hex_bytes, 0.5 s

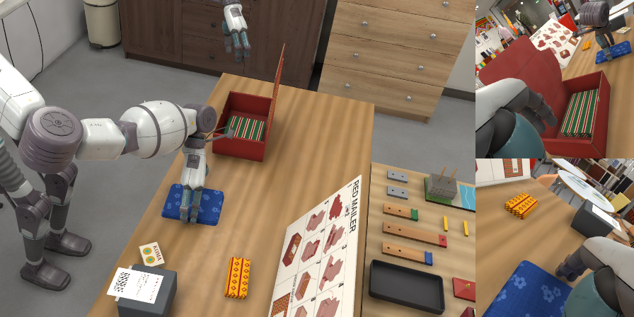R -47 1028 949, 0 100 -3, -15 -3 -99, 119, tips 21 -16 150, 30 129 154, 6 133 153. L 53 850 1534, 7 98 -16, -39 18 90, 84, tips 22 -5 153, 30 -110 155, 6 -110 154. Base. Camera 1050, 5 66 75, 100 -8 0

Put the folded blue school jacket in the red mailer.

63879880F8207F289C0FF8008008008008008008008008008008008008008008004A0800800800800800800800800800800800800
